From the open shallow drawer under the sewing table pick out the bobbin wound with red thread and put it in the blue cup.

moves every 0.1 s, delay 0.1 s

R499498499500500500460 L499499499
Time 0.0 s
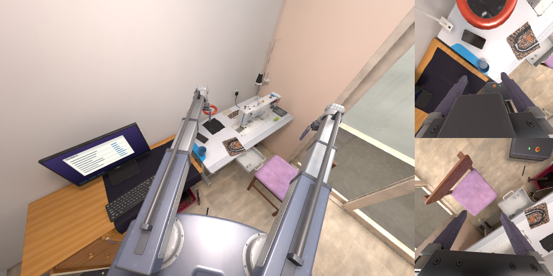C550 R669677394500600500401500517080e653614375 L496677443500600500599500483080e492614418

R494498504502498500500 L504499493502502499500
R486498511506495501500 L511499484504506497500
R476497519510492502500 L521498471507510495500
R468496525513489503500 L528497462509514494500
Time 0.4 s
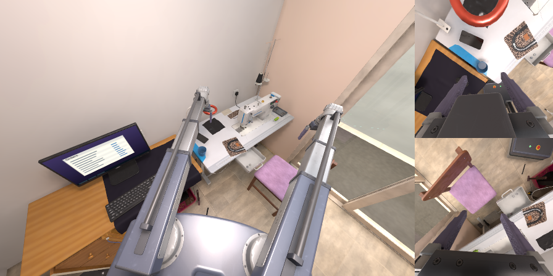C550 R664677398499600506401498511080e649614374 L500677437503600504597498477080e493614410

R463494529515487504500 L533496455510516493500
R462492531516486504500 L536494453511517493500
R462490531516486504500 L536493453511516493500
R462488530516486503500 L536492452511515493500
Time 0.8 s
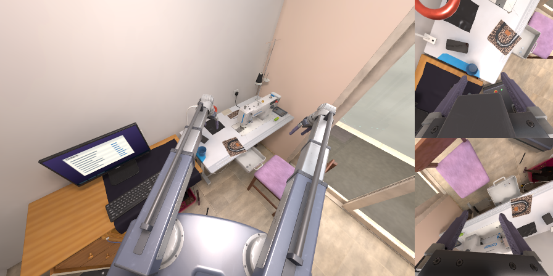C550 R652675408492597523400493495068e643614374 L512676423513598515591495458080e497614392

R462487530516487504500 L536492452510515492500
R461485530516487504500 L536491451510515493500
R462483531516486504500 L536490451510515493500
R462481530516486503500 L535489451509515493500
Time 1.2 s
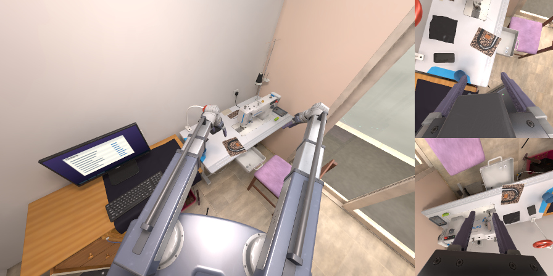C550 R636670422480589542404491473040e634614375 L528673402527593526579494438080e502614362

R462480531517486504500 L534488451509515493500
R462479530516487504500 L534489451509514493500
R463478531516487504500 L534488450509514493500
R462477530516486504500 L533488449509514494500
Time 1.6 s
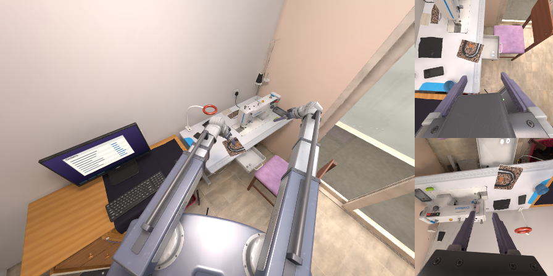C550 R622663434468577555411495455040e629614378 L541669383540586530565496424080e505614342

R467478526514488503500 L529488455508512494500
R474482521512491503500 L523490464506509496500
R483487513507494502500 L514493477503506497500
R491493506
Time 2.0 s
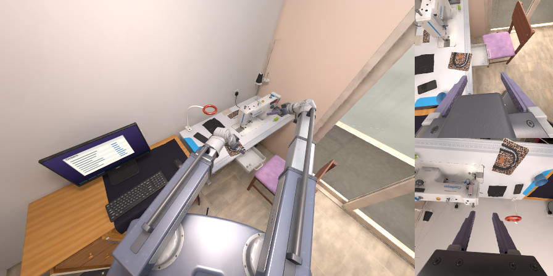C550 R612657442458568561417499444040e626614382 L550665370548581532555500417080e506614330

R497497501501499500500
L499499500500500500500
hold
hold
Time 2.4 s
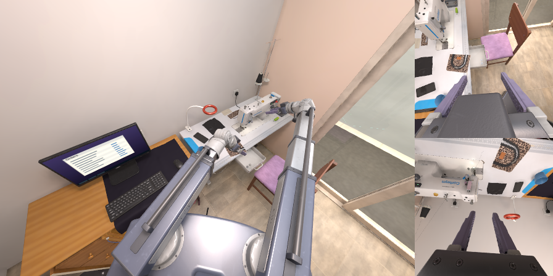C550 R610656443457566561418500442040e625614382 L551665368549581532554500416080e507614327

hold
hold
hold
R499498499500500500500
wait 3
R499500500
R499502500e500503500 L499502500e499503500
R499506500e500507500 L499506500e499507500
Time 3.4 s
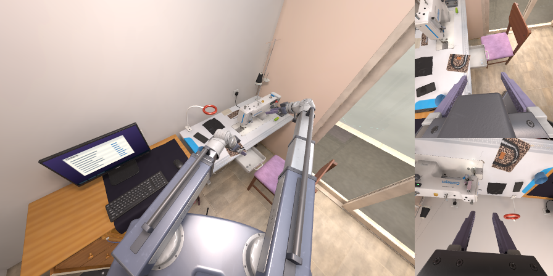C550 R610656442457566561418500442040e625614382 L551665368549581532554500416080e507614327

R500510500e501512500 L499510500e499512500
R500514500e500515500 L500514499e500515500
R500517499e500519500 L500517499e500519500
R499521499e500521500 L499521499e500521500
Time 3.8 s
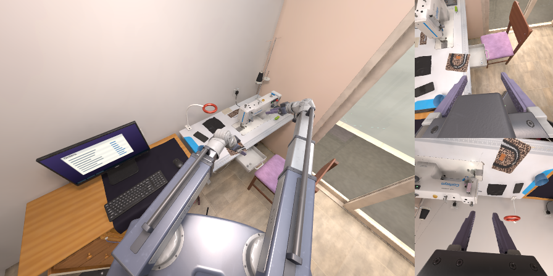C550 R611656442457566561418500442040e625614382 L551665368549581532554500416080e507614327

R499524499e499524500 L499524500e500524501
R499527500e499525502 L499527500e501525502
R499530500e499525503 L500530500e503525503
R499530500e499525503 L500531500e503525502
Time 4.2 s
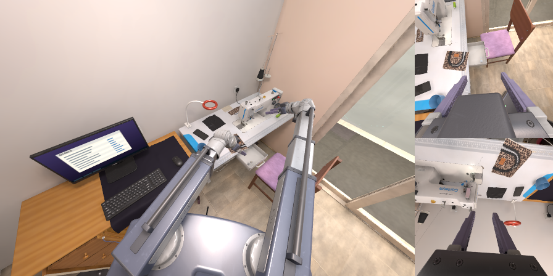C550 R611656442457567561418500442040e625613382 L551665368549581531554500416080e507613327

R499529500e499525502 L499530500e502525502
R500527500e500525500 L499528499e500525500
R500527499e500525500 L499528499e500525500
R500526499e500525500 L500527500e500525500
